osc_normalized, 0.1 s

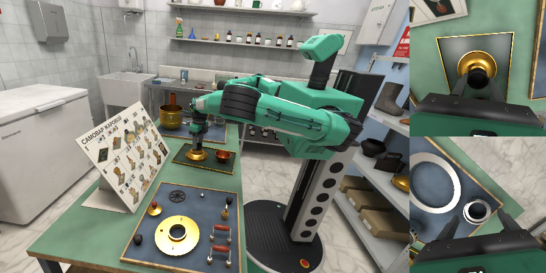R 415 -414 80, 0 0 -100, -73 -68 0, 91. L 559 -2 71, 0 0 -100, -47 -88 0, 47. Base. Camera 558 852 541, -3 -90 -44, -100 0 8

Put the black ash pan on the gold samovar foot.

[0.000, 0.000, 0.000, 0.000, 0.000, 0.000, -0.66, 0.000, 0.000, 0.000, 0.000, 0.000, 0.000, 0.32, 0.000, 0.000, 0.000]
